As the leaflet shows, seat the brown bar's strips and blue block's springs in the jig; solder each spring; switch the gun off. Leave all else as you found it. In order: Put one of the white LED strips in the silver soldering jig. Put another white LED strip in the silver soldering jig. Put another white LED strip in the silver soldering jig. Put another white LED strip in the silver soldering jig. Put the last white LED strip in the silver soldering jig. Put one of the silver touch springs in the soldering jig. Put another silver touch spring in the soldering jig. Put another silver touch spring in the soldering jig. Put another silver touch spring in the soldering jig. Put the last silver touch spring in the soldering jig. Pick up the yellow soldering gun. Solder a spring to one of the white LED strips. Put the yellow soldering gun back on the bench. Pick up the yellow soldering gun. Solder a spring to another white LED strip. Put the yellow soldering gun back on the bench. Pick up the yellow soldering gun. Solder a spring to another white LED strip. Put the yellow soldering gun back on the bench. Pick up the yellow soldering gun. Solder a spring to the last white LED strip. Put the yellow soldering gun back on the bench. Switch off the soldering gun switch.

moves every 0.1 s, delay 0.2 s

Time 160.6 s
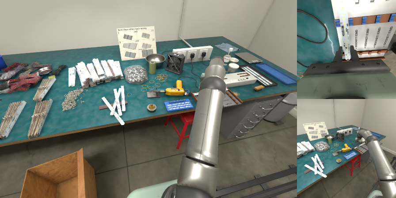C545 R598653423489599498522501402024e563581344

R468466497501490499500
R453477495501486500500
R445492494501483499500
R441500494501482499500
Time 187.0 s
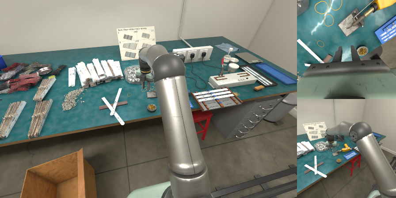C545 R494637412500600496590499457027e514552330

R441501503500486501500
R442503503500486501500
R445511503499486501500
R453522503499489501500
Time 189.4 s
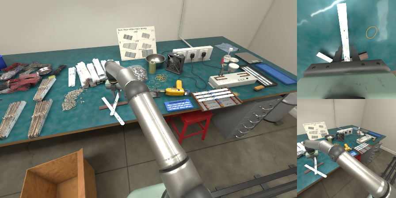C545 R446658414500600495600500496027e490583340

hold
R500500500500500500473
hold
hold
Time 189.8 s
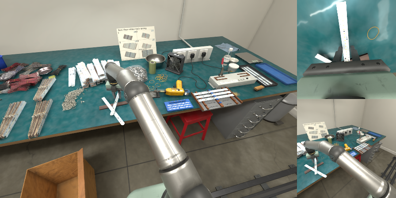C545 R446660414500600495600500496027e490583340

hold
hold
hold
R500494500
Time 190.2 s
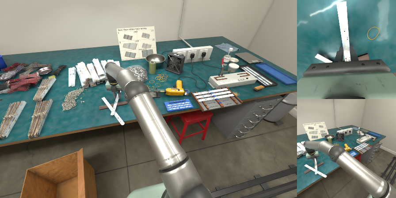C545 R446660414500600495600500496020e490583340

R500488500
R500483500
R500480500
R500480500
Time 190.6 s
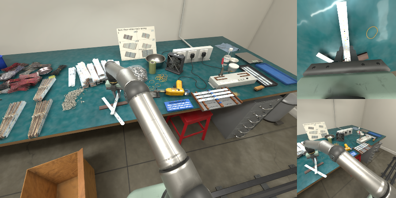C545 R446657414500600495600500496020e490582340

R500484500
R500492500
hold
hold
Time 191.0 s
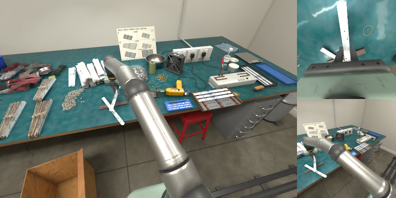C545 R446649414500600495600500496020e491580339

hold
hold
hold
hold
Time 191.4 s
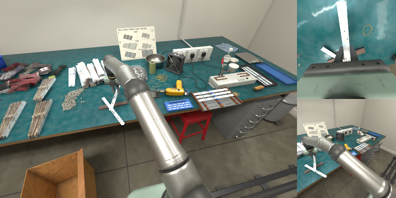C545 R446648414500600495600500496020e490580339

hold
hold
R501492500500501500500
R504483500
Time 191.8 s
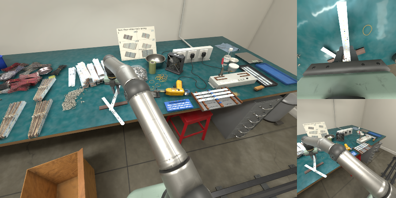C545 R446648414500600495600500496020e490580339

R516475499500503500500
R530473498500506500500
R545480497500509500500
R555493497500512499500
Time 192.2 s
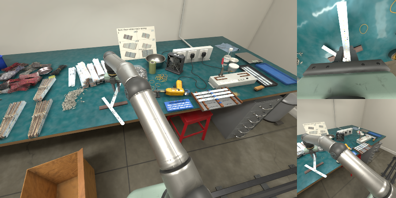C545 R449642414500600495600500493020e493576338

R560499497500513499500
R560499497500512499500
R560499497500512499500
R561500497501512499500
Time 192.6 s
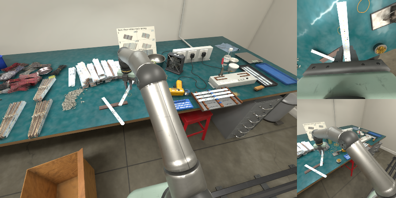C545 R472637413500600496597499476020e505560333

R560500497501512500500
R560499497500513500500
R561500497500513499500
R560500497500512499500
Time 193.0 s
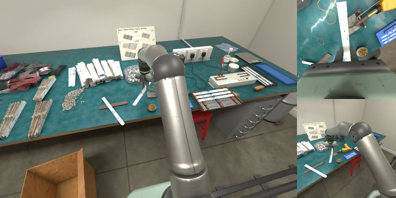C545 R499637412499600497591499459020e516551329

R560500497500512499500
R560500497500512500500
R561499497501512500500
R560500497501512499500
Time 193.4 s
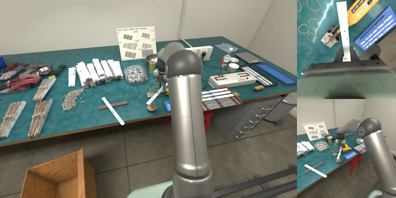C545 R526637410500600497581499442020e526547327

R560500497500513499500
R560500497500513499500
R560500497500512500500
R560500498501512500500
